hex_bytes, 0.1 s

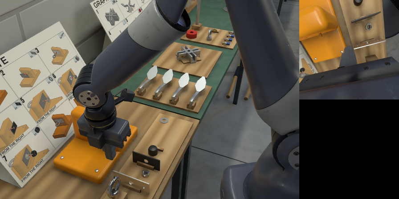R -100 583 565, 6 99 12, 91 0 -42, 0. Base. Camera 666, 0 59 80, 100 1 0

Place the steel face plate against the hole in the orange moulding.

7D48B57EB800800800A2E800800800
